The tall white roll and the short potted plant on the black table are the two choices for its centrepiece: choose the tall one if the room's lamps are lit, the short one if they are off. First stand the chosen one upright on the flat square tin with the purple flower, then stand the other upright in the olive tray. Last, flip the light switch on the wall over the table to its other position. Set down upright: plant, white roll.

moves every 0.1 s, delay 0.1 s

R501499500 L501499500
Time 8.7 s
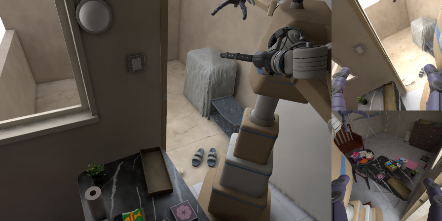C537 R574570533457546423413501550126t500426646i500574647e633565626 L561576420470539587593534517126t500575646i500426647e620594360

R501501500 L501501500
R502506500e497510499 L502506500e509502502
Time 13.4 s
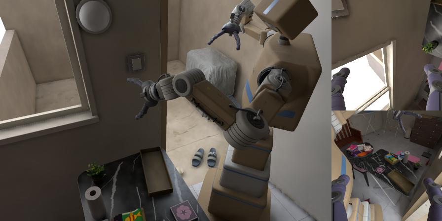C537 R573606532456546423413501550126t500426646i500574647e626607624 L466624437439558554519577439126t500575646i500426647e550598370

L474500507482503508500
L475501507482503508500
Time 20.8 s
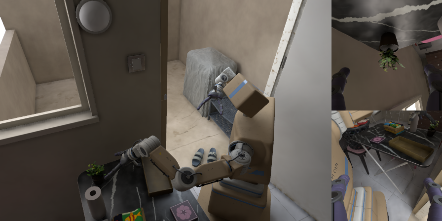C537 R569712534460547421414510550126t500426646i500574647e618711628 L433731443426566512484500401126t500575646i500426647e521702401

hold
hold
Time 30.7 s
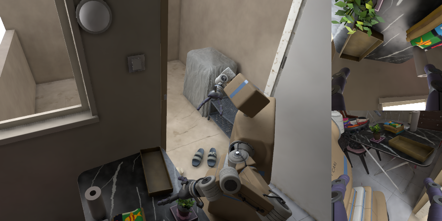C537 R569712534460547421414510550126t500426646i500574647e618711628 L501712397442570541444502417126t500575646i500426646e590687359

L449480509499488500500
L447483508499487500500
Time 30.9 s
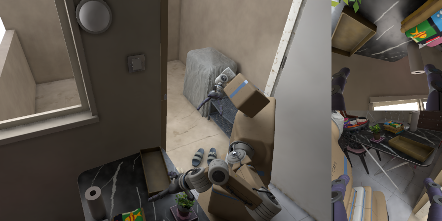C537 R569712534460547421414510550126t500426646i500574647e618711628 L490708399440571536451502413126t500575646i500426646e580681362

L447487507499488500500
L447491505499488500500
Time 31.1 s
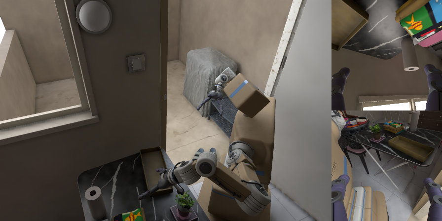C537 R569712534460547421414510550126t500426646i500574647e618711628 L479706400438572530459502409126t500575646i500426646e572674366

L445494504499488500500
L444498503499488500500
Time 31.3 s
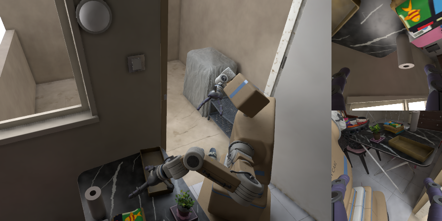C537 R569712534460547421414510550126t500426646i500574647e618711628 L467705401436573524466502406126t500575646i500426646e565668373

L444502502499488500500
L445506501499488500500
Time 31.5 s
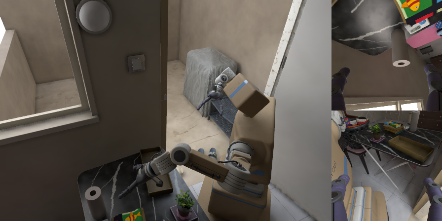C537 R569712534460547421414510550126t500426646i500574647e618711628 L456706401435574518475502403126t500575646i500426646e556664380

L448513501499489500500
L450519500498489500500
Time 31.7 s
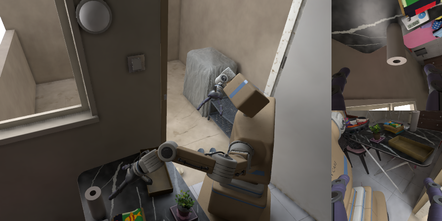C537 R569712534460547421414510550126t500426646i500574647e618711628 L444709401435575513482502402126t500575646i500426646e546663389

L461522500498490500500
L473523500499491500500
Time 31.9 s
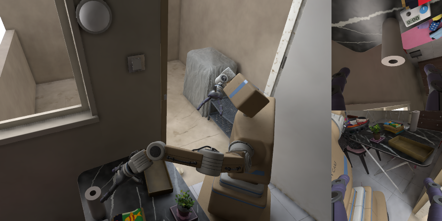C537 R569712534460547421414510550126t500426646i500574647e618711628 L437712401435576509488501401126t500575646i500426646e542664392

L487513500
hold
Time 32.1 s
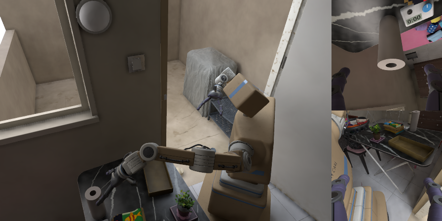C537 R569712534460547421414510550126t500426646i500574647e618711628 L432718401436576505494501400126t500575646i500426646e536667397

L501497500
L502498500499500501500
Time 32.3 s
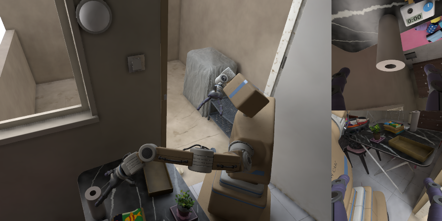C537 R569712534460547421414510550126t500426646i500574647e618711628 L432718401435576505494501400126t500575646i500426646e535668398

hold
hold
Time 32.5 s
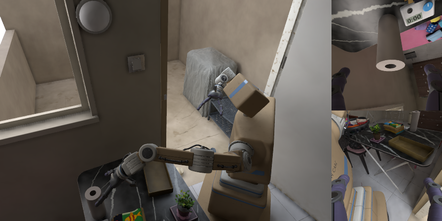C537 R569712534460547421414510550126t500426646i500574647e618711628 L432718401435576504494500400126t500575646i500426646e535668398

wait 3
L502497500
hold
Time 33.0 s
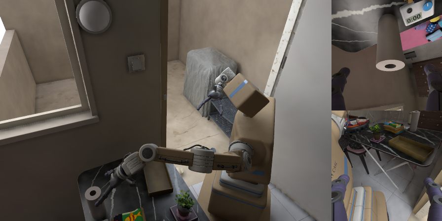C537 R569712534460547421414510550126t500426646i500574647e618711628 L432718401435575504494500400126t500575646i500426646e535668398

L502498500
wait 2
L494511500t500488500i500512500
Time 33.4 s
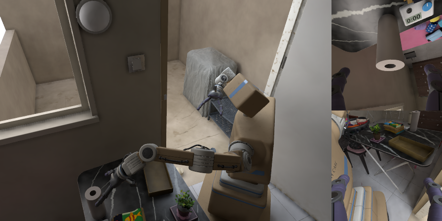C537 R569712534460547421414510550126t500426646i500574647e618711628 L432718401435575504494500400126t500575646i500426646e535668398

L485524499
R501499500 L479532499500500499500t500489500i500511500
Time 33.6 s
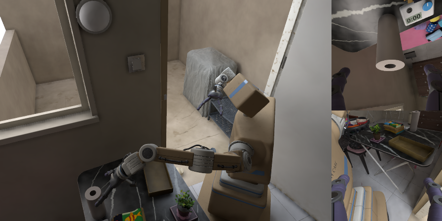C537 R569712534460547421414510550126t500426646i500574647e618711628 L430721401435576504494500400120t500569647i500432647e532671399

L480531500t500493499i500511499
L486523501t500494500i500511500
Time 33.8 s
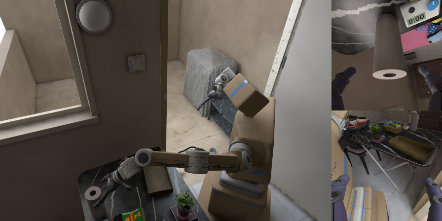C537 R569712534460547421414510550126t500426646i500574647e618711628 L425728400436576504494500400107t500562647i500439647e528676402

L492514501t500495500i500512500
L497505501t500494500i500512500
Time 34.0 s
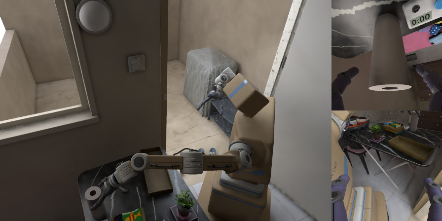C537 R569712534460547421414510550126t500426646i500574647e618711628 L422733400436576504494500400095t500558646i500446647e526679403

Lt500493500i500512500
Lt500492500i500512500
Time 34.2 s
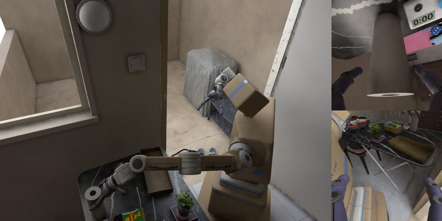C537 R569712534460547421414510550126t500426646i500574647e618711628 L422734401435576504494500400085t500555646i500453647e525680404

Lt500492500i500505500
Lt500492500i500505500
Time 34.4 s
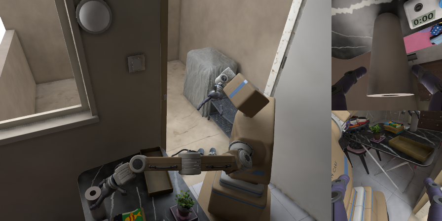C537 R569712534460547421414510550126t500426646i500574647e618711628 L422734401435576504494500400076t500551646i500458647e525680404

Lt500492500i500504500
Lt500503500i500502500
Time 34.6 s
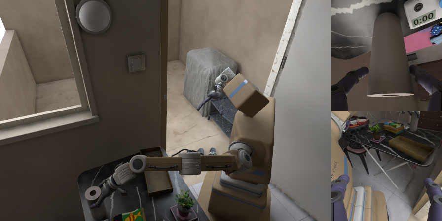C537 R569712534460547421414510550126t500426646i500574647e618711628 L422734401435576504494500400068t500546646i500461647e525680404

Lt500501499i500507499
Lt500496499i500513498
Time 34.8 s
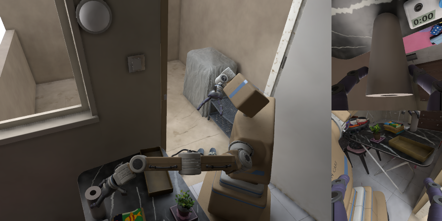C537 R569712534460547421414510550126t500426646i500574647e618711628 L422734401435576504494500400068t500547646i500462647e525680404

Lt500492499i500515497
Li500512498
Lt500488499i500516497
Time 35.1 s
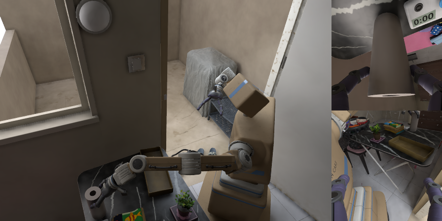C537 R569712534460547421414510550126t500426646i500574647e618711628 L422734401435576504494500400065t500546646i500465646e525680404

L502496500
L502485501
L503472503500501500500
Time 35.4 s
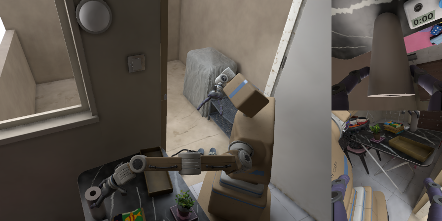C537 R569712534460547421414510550126t500426646i500574647e618711628 L422732400435576504494500400064t500546646i500465646e525679404

L511463511500503500500
L520461519500505500500
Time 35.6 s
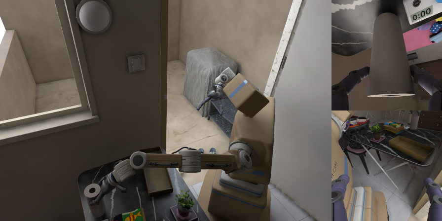C537 R569712534460547421414510550126t500426646i500574647e618711628 L423726402436576505492500400064t500546646i500465646e527676405

L530469530500507500500
L537483537500507500500
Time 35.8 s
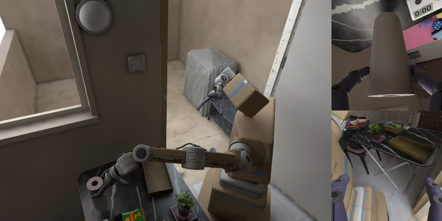C537 R569712534460547421414510550126t500426646i500574647e618711628 L428719408436576508488500401064t500546646i500465646e532669403

L541493542500507500500
L541497542500507500500
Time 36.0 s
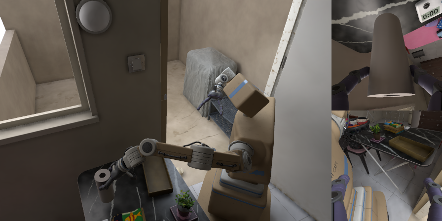C537 R569712534460547421414510550126t500426646i500574647e618711628 L434717414436576510484500401064t500546646i500465646e535667400

L541498543500507499500
L541498541500507499500
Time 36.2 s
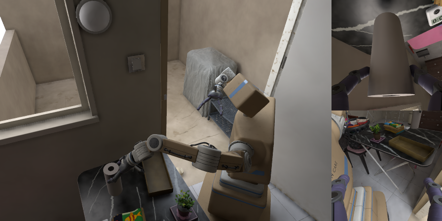C537 R569712534460547421414510550126t500426646i500574647e618711628 L444717425436576514478500402064t500546646i500465646e542662395

L541497541500507499500
L541496541501507499500
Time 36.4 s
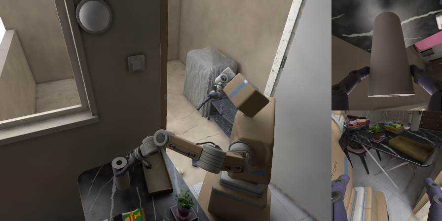C537 R569712534460547421414510550126t500426646i500574647e618711628 L453717434437576517474499404064t500546646i500465646e545661393

L541495541501507499500
L542494541500508499500e508493502
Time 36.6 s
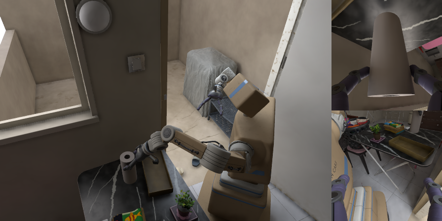C537 R569712534460547421414510550126t500426646i500574647e618711628 L461716442438576520469500405064t500546646i500465646e548659393

L542493539500507500500
L542494539500507499500
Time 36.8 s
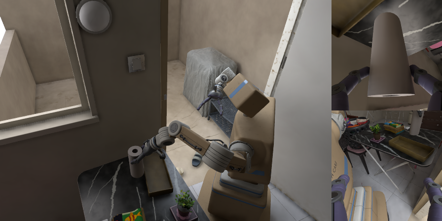C537 R569712534460547421414510550126t500426646i500574647e618711628 L469715450439576523464499407064t500546646i500465646e550657393

L543497540500507499500e500494508
L540501537501507499500
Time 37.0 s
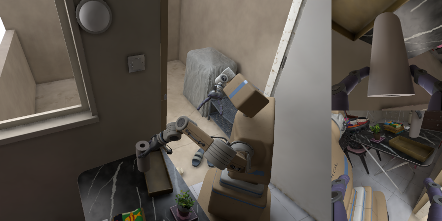C537 R569712534460547421414510550126t500426646i500574647e618711628 L476715456440576525461499408064t500546646i500465646e551656394

L530509527501506499500
L520515517500505499500
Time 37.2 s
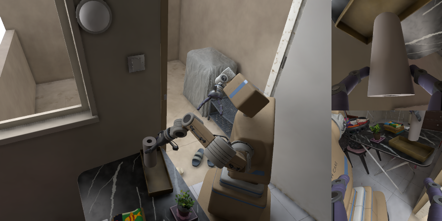C537 R569712535460547421414510550126t500426646i500574647e618711628 L485716465441576528456500410064t500546646i500465646e550654396

L510512508
L504504503
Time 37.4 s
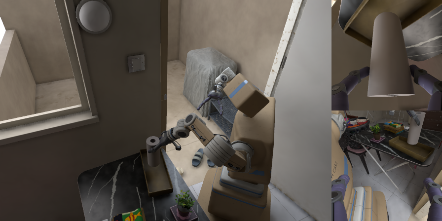C537 R569712535460547421414510550126t500426646i500574647e618711628 L487720467442576529454499411064t500546646i500465646e550655397

hold
hold
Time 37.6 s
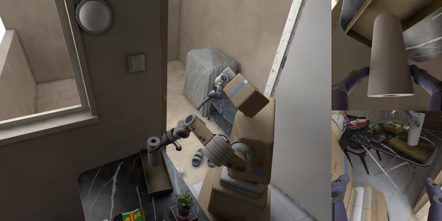C537 R569712535460547421414510550126t500426646i500574647e618711628 L487720467443576530454500411064t500546646i500465646e549655397

hold
hold
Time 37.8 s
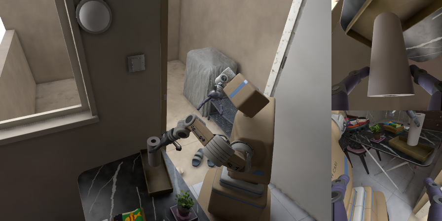C537 R569712535460547421414510550126t500426646i500574647e618711628 L487720467443576530454500411064t500546646i500465646e549655397

L500499499
L499499500
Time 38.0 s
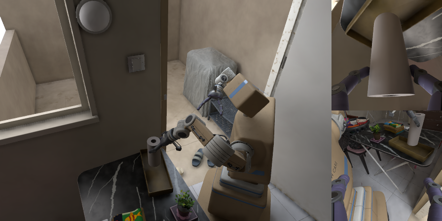C537 R569712535460547421414510550126t500426646i500574647e618711628 L487720467443576530454500411064t500546646i500465646e549655397

hold
hold
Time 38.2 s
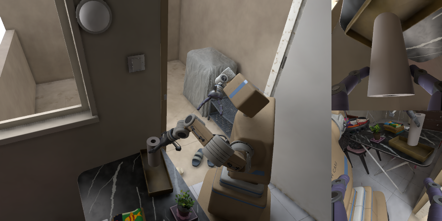C537 R569712535460547421414510550126t500426646i500574647e618711628 L487720467443577530454500411064t500546646i500465646e549655397

hold
L503509499501500501500
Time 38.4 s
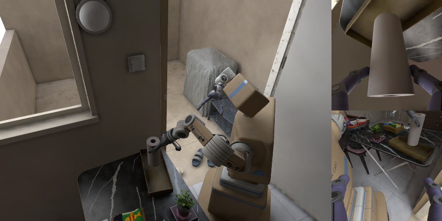C537 R569712535460547421414510550126t500426646i500574647e618711628 L487720467443577530454500411064t500546646i500465646e549655397

L503519500
L503524500
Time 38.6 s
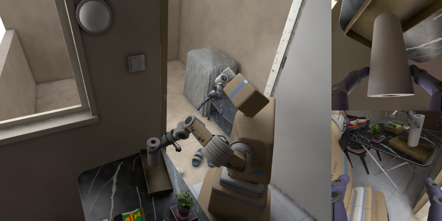C537 R569712534460547421414510550126t500426646i500574647e618711628 L487724467442576530454500411064t500546646i500465646e548656397

L502521500
L501516499
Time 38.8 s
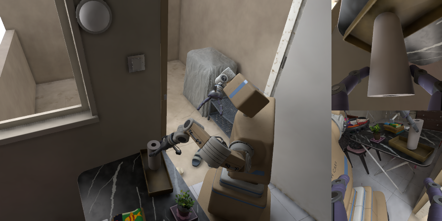C537 R569712535460547421414510550126t500426646i500574647e618711628 L487728467442576530454500411064t500546646i500465646e547657397

L501511499
L501506500
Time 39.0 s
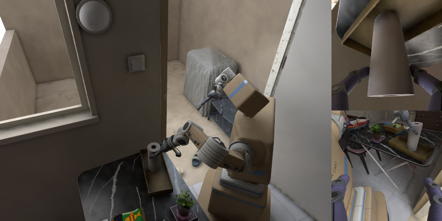C537 R569712534460547421414510550126t500426646i500574647e618711628 L487732467442576530454500411064t500546646i500465646e544658398

L501503500
hold
